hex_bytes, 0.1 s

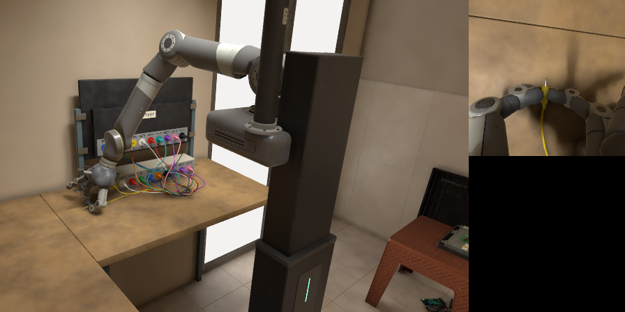R -492 667 1212, -37 91 -15, -67 -15 72, 5, tips 0 -17 157, 30 125 157, 0 11 161, -30 125 157. Base. Camera 675, 3 33 94, 100 -8 0

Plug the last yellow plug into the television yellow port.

84F7F27DD80C8037E6FFF8008147FB8007D98278007F27F58007CC834800800800
